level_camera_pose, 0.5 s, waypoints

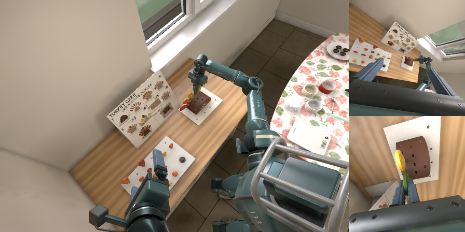R 57 954 708, -12 98 -12, 73 1 -69, 8. L -108 462 92, -20 63 75, 53 -57 63, 110. Base. Camera 1114, -7 88 48, 100 8 0
R514738427488598488573501431008 L473616273480563575553443563110 B500500500

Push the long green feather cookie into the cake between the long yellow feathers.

R514739427488598488573501431033
